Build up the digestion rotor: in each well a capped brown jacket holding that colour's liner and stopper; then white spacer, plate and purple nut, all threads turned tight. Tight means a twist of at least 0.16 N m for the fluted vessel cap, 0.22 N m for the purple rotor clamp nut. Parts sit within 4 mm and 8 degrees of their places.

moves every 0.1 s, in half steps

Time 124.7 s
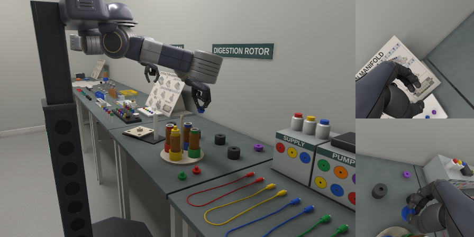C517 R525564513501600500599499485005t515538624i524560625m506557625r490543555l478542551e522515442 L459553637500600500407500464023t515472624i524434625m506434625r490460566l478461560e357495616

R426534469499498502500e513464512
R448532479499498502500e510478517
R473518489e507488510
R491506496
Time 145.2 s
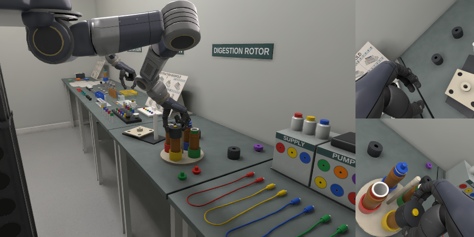C517 R497579481500600500586500550048t515514624i524578625m506578625r491540566l479539559e502488406 L434553578500600500407500464023t515472624i524434625m506434625r490460566l478461560e332495557

Rt500506500i499497500m500498500
Rt501522496i499490498m500491498r499500497l500500498
Rt502536490i498482496m500484495
Rt503538488i498480496m500482494r500500497l501500497
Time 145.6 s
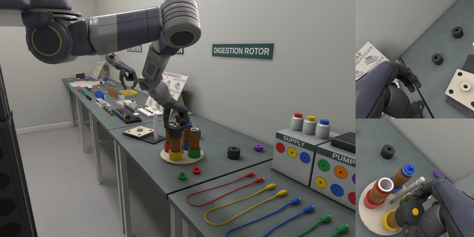C517 R497579481500600499581500559044t516518624i524577625m506577625r490540564l479539558e502487403 L434553579500600500407500464023t515472624i524434625m506434625r490460566l478461560e332495557

Rt503536489i498480496m500481494r500500497
R502498497t502532491i498482496m500483495l501501498
Rt502527493i498485497m499486496r500500497l501500498
Rt501521495i499489498m499489497r500500497l500500498
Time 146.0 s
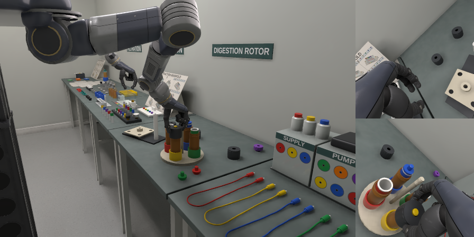C517 R497579481500600500581500558044t515517624i524576625m506577625r490540561l479540555e501487403 L434553578500600500407500464023t515472624i524434625m506434625r490460566l478461560e332495557

R501498498t501516497i499491499m500492499l500500498
Rt500512498i499493499m500494499r500501497l500500498
Rt500511498i499494499l500501498
hold
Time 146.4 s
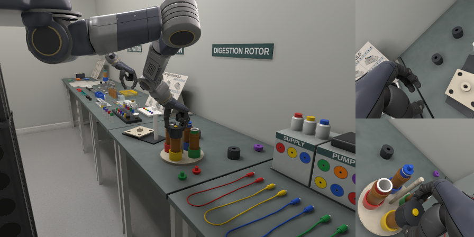C517 R498579481500600499581500558045t515516624i524576625m506577625r490540558l479540553e501487403 L434553578500600500407500464023t515472624i524434625m506434625r490460566l478461560e332495557

R498502496t501515498i499492499m500492498r500501499l500501499
R498508496t501520496i499490498m500490497l500501499
R500510497500524500500t501523496i499489498m500489497r499501499e503518520
R500510497500568500500r499501499e503534555
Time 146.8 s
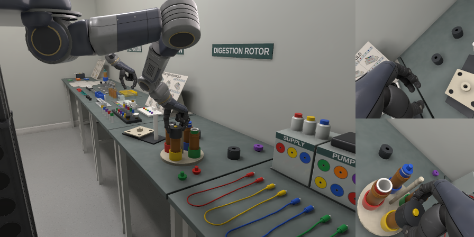C517 R498580481500600500585500553044t515516624i524575625m506576625r490542557l478541551e502488404 L433553578500600500407500464023t515472624i524434625m506434625r490460566l478461560e332495557

R500508497500600500500t502524495i499489498r500501499e498554582
R500508497500610500500r500501499e492558587
R501508496500612500500e486554582
R499508494500612500500t503523496e480554576
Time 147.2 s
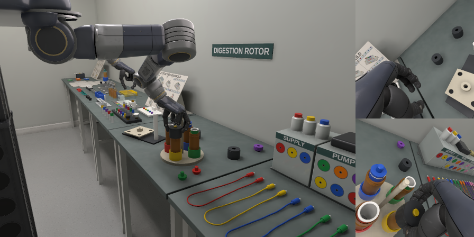C517 R498580481500600501598500478044t514516624i524575625m506576625r490543556l478542551e500499421 L434553579500600500407500464023t515472624i524434625m506434625r490460566l478461560e332495557

R499506494497612500500e478554566
R498506496497612500500
R498504496500588500500t502512498i499495499m500495499e482534537
R496496495500544500500t500501500i500500501m500499500e493498520
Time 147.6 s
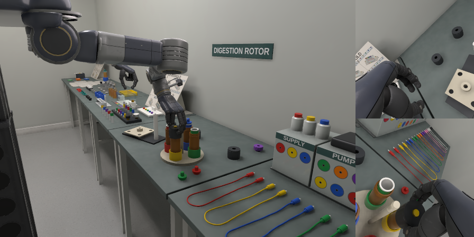C517 R498580481500600500556500417045t514516624i524575625m506576625r490543556l478542551e496508432 L434553579500600500407500464023t515472624i524434625m506434625r490460566l478461560e332495557

R498492496t500499500i500502500m500501500
Rt500498500i500503500m500503500
R500496497500476500500t500497500i500503500m500504500e503476500
R498498499500432500500t500496500i500505500m500505500r500499502l500499501
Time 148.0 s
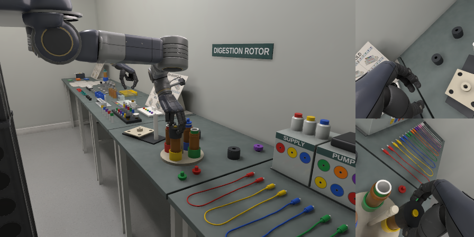C517 R498579481500600500557500418051t514513624i524578625m506580625r490543556l478542551e496505432 L434553578500600500407500464023t515472624i524434625m506434625r490460566l478461560e332495557

R500498497500400500500t501497500m500503500r500497503l501498503e516456462
R499498494500390500500t501499500r500498506l501498505
R499498494500390500500r500499504
R498500496500392500500i499501500
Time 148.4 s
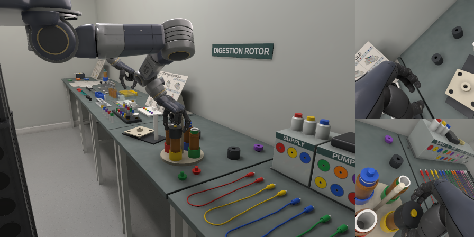C517 R498579481500600500599500483057t515510624i524582625m506583625r490540561l479539556e500496421 L434553578500600500407500464023t515472624i524434625m506434625r490460566l478461560e332495557

R498500499500392500500t500506500i499495500m500495500r500500505l500500504e511458416
R498498499502390501500e503450410
R498498499502414501500i500495500
R500498497501460498500t500499500i500496500m500496500
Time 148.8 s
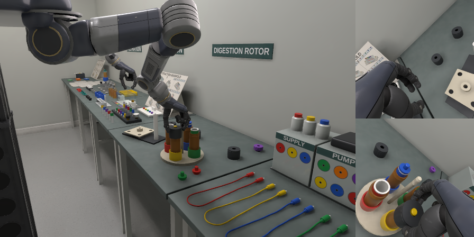C517 R497579481500600499583500555048t515515624i523578625m506578625r490540566l478539559e502487404 L434553578500600500407500464023t515472624i524434625m506434625r490460566l478461560e332495557

R501502498t501514498i500493499m500494499r500500499l501500499
R501510498502500501500t502530493i499487498m500488497r500500497l501500497
R501514498502526501500t504541487i498481496m500483494e502520524
R500510497500570500500t503537489i498483496m500485495r500500497l501500497e503538560
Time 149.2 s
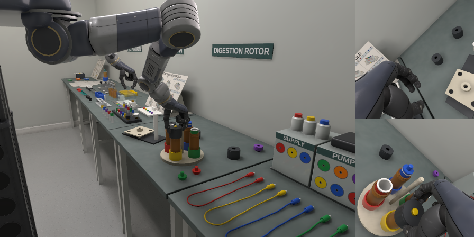C517 R497580481500600500585499553044t514517624i524576625m506576624r490540564l479539557e502488404 L433553578500600500407500464023t515472624i524434625m506434625r490460566l478461560e332495557

R501510498499602502500t504535490i498482496m500484495r500500497e500558580
R501510498499612502500t504531492i498484497m500486496l500500498e492562587
R501510496500614500500t504526495i498488498m500489498r500500497l500500498e486556582
R499510494500614500500t504521497i498490499m500491499l500500498e480554576
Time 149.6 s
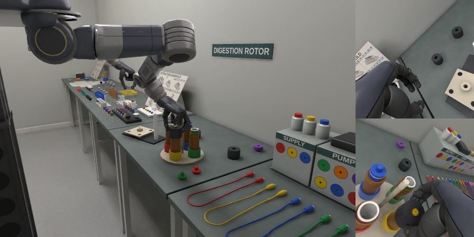C517 R498580481500600500599500489043t513517624i524576625m506576624r490540561l479539555e500499421 L433553579500600500407500464023t515472624i524434625m506434625r490460566l478461560e332495557

R498510496500612500500t504516497i499492499m500493499r500501497l500501498e478552566
R498508496497612500500t505514498i499494499m500495499l500501498e475552559
R498506496497588500500t502507500i500497500m500497500r500500499l500500499e480534543
R498498496499544502500t499500500i500499500m500499500r500499501l500499501
